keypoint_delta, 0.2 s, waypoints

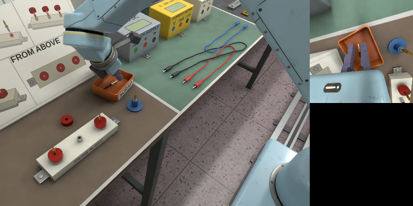R -57 449 520, 32 88 35, 74 0 -67, 16. Camera 490, 8 72 69, 99 -11 0

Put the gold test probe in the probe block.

R503472497500500499500500499
